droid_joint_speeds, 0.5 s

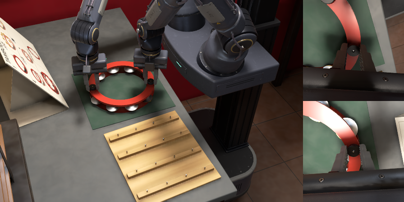R joints -26 62 3 80 -26 51 -33, 499 41 856, 0 0 -100, 98 -20 0, 23. L joints -7 39 20 132 -61 36 -36, 300 88 857, 0 0 -100, -89 46 0, 22. Torso joints 528. Camera 681 1041 1766, -27 -66 -70, -93 37 0

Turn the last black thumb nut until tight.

[0.00, 0.00, 0.00, 0.00, 0.00, 0.00, 0.00, 1.00, 0.29, 0.09, 0.34, 0.00, -0.20, 0.21, -1.94, 1.00, 0.000]
